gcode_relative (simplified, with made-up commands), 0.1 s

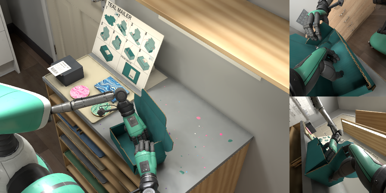R 484 -58 905, 65 50 -57, 14 66 74, 73, tips 14 -8 124, 21 79 125, 4 82 125, -12 78 121, -27 80 109. L 521 51 838, 9 -3 -100, 21 98 -1, 37, tips 14 -20 124, 21 -73 125, 4 -72 125, -13 -73 121, -27 -75 109. Base. Camera -103 -717 2083, 47 53 -70, 75 -66 1

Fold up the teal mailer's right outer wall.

T1 G91 G1 X-0.1 Y-0.3 Z0.1 A0.0 B0.0 C0.0 S55.2
T1 M100 (index) 0.0 -0.9 0.0
T1 M100 (middle) 0.0 -1.7 -0.2
T1 M100 (little) 0.0 1.3 0.0
T2 G91 G1 X0.0 Y0.0 Z0.0 A0.0 B0.0 C0.0 S39.8
